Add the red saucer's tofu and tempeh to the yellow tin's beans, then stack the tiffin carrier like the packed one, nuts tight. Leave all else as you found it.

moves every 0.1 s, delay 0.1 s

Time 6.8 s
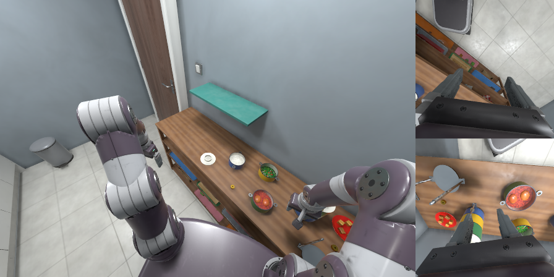C546 R596666298520598508419512557054e566548268 L424652356500600499406501533094e444546310

R553482478503513497500
R553486478503513498493
R554492480502512499500
R554497481502511500495
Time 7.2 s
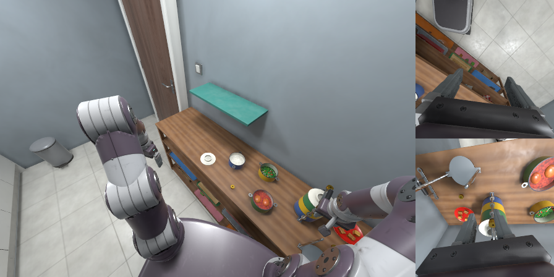C546 R616660289524597509430511571040e572544262 L424652356500600499406501533094e444546310

R555504484501511501500
R555510488501511501500
R554517493501510502500
R552521497501509502500
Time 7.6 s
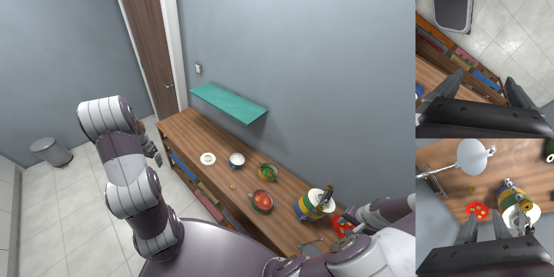C546 R638663284523597508442507581035e587548262 L424652356500600499406500533094e444546310

R549525501501509502500
R547528505501508502500
R544531508501507501500
R543532510501507501500
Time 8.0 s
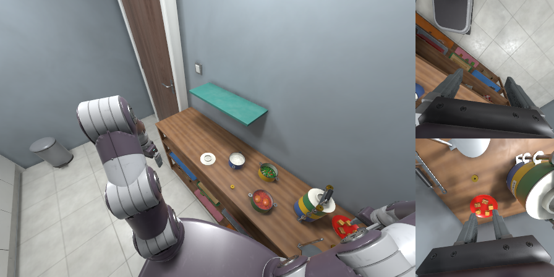C546 R658674285519598506451504587035e603561265 L424652356500600499406500533094e444546310

R540534513502506501500
R538535515502506501500
R536536516501506501500
R534536518501505500500
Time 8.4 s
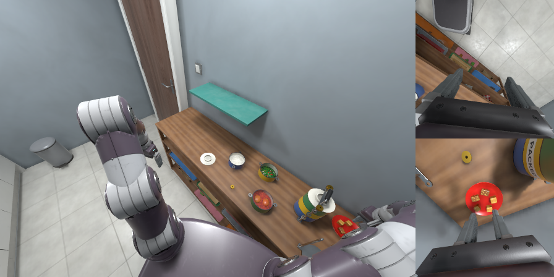C546 R674688290516598506459501591035e616580268 L424652356500600499406500533094e444546310

R527531516502504500500
R519524512502504499500
R510513506
hold
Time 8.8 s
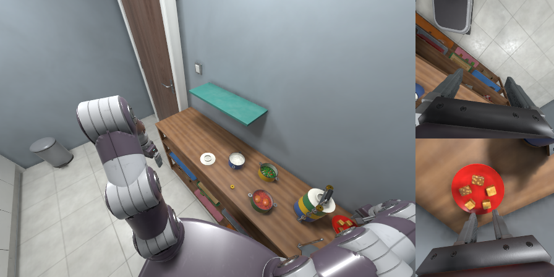C546 R684701296516599506465500594035e622601272 L424652355500600499406500533094e443546310

hold
hold
R499499500500500500500
hold
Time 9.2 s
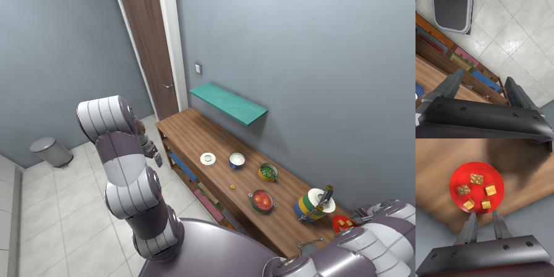C546 R684701296517598506465500594035e623603272 L424652355500600499405500533094e444546310

R499505500500499500500
R498515502500497500500
R498522502500497500500
R500521502
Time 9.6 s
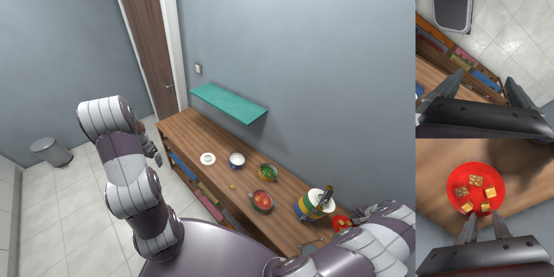C546 R684705297516599506463500593035e623606272 L424652355500600499406500533094e444546310

R500518500
R499515499
R499510499
R499504500
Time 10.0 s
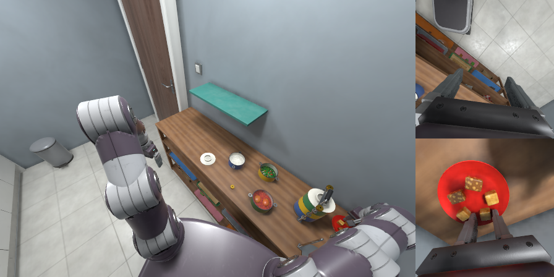C546 R684713297516599506462500593035e623614273 L424652355500600499406500533094e444546310

R499500500
R499500499500499500486
hold
R499500499500500500500
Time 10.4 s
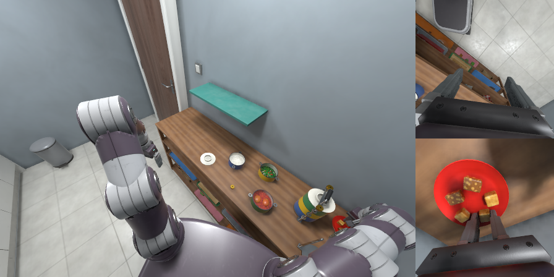C546 R684714297516598507462500592021e623615273 L424652355500600499405500533094e444546310

R499499499500500500497
R499499499500500500500
hold
hold
R499482500
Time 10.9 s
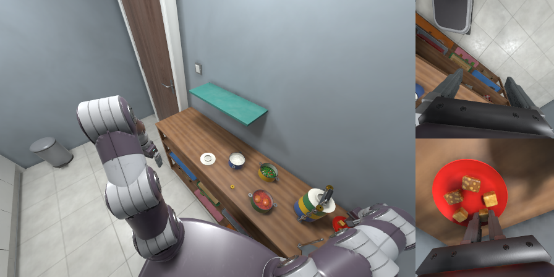C546 R684714297516598507462500592019e623615273 L424652355500600499405500533094e444546310

R498464502501500500500
R495450510503501499500
R490446517506501499500
R486446525508501499500
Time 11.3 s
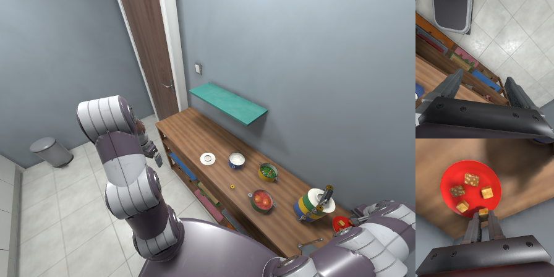C546 R683702299517598509462498593019e622604273 L424652355500600499405500533094e444546310

R483449531508501499500
R480454536508501500500
R477458541509502500500
R474465544509502501500
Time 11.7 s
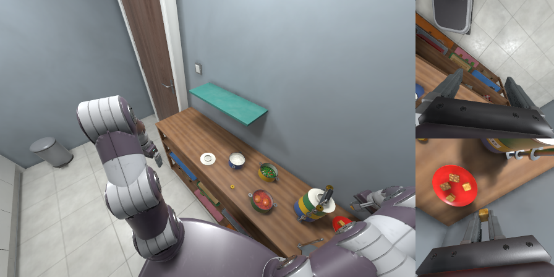C546 R677682311519596519463489592019e616585275 L424652355500600499405500533094e444546310

R471471546508502501500
R468480548507502501500
R465488548505502501500
R462496546503502502500
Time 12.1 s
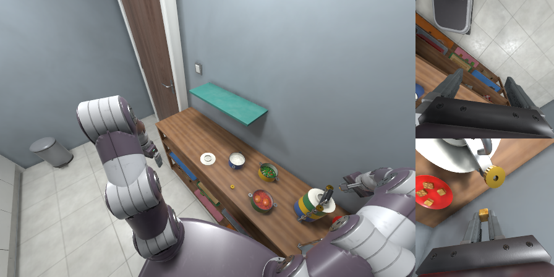C546 R666671330519594528467479592019e608577282 L424652355500600499405500533094e444546310

R460503543502502502500
R458509540501503502500
R456513537499503502500
R456516533497503502500
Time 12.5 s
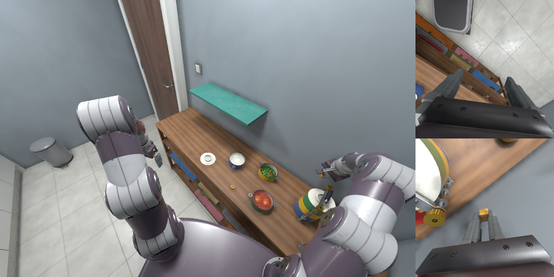C546 R650672348519594530471476593019e599576291 L424652355500600499406500533094e444546310

R455518530496502502500
R453521527495502502500
R452522524494503501500
R450523520493503501500
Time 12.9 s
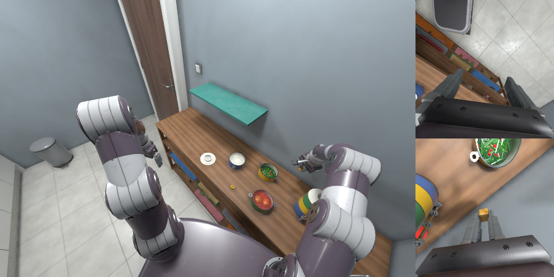C546 R632680361517596523475482595019e591582302 L424652355500600499406500533094e444546310

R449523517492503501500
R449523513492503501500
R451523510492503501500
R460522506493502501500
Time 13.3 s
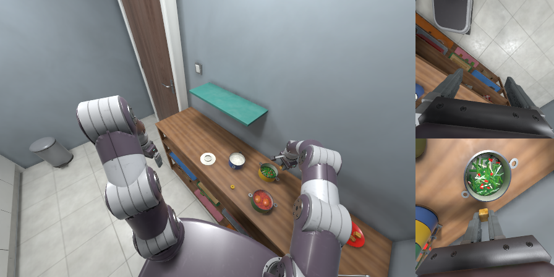C546 R611690369517598511479493598019e580590312 L424652355500600499405500533094e444546309

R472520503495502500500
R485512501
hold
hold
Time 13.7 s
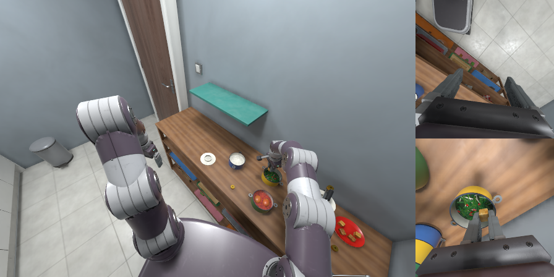C546 R599698371518598503482501598019e573598317 L424652355500600499406500533094e444546309

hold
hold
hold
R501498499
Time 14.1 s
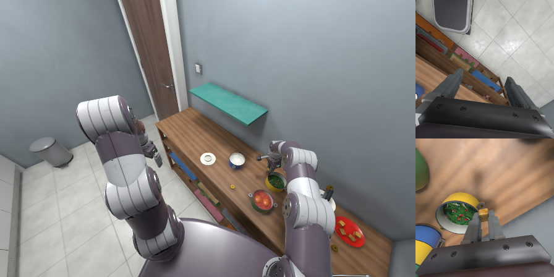C546 R599698371518598503482500598019e573598317 L424652355500600499405500533094e444546310

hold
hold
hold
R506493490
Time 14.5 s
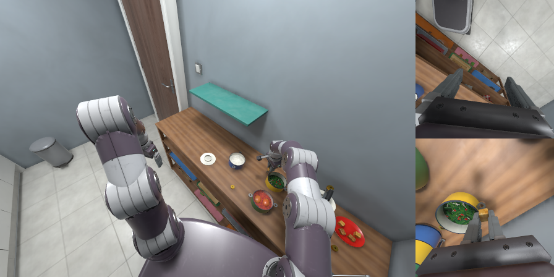C546 R599697371517598503482500598019e573598317 L424652355500600499405500533094e444546310

R513489480
R518491468500500499500
R519498462499500499500
R514505468
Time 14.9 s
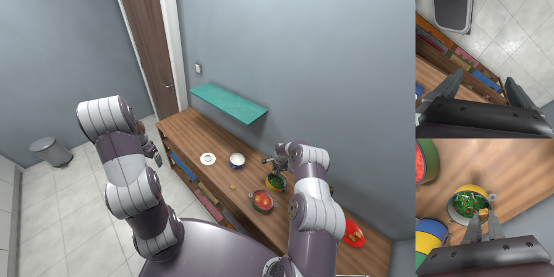C546 R604695362518598503482500598019e575591314 L424652355500600499406500533094e444546309

R507509478500500501500
R503507488
hold
hold
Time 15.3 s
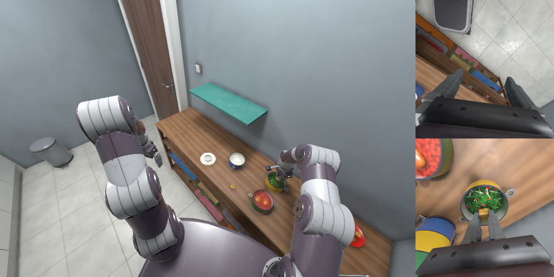C546 R607697355517598504482500598019e579588311 L424652355500600499405500533094e444546310

hold
R499507499
R499515499500500501500
R499519499
R500517500
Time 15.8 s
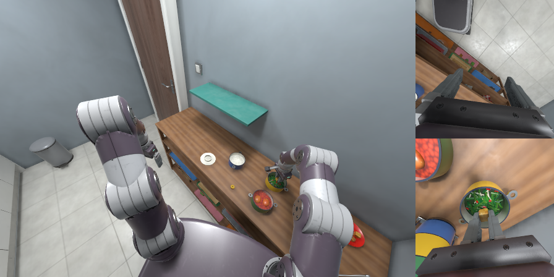C546 R607700355517598503482500598019e579590312 L424652355500600499405500533094e444546310

R500514499
R500510499500500500509
R500506498
hold
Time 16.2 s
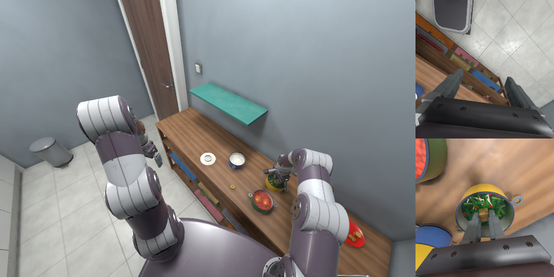C546 R606707355517599503482500598028e580595313 L424652355500600499406500533094e444546310

hold
hold
hold
R500483499
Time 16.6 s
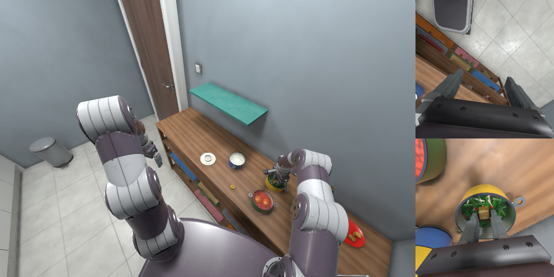C546 R606707355517599503482500598028e580596313 L424652355500600499405500533094e444546310

R502467498
R512458493500499498500
R523457487499498497503
R533458483499497496500
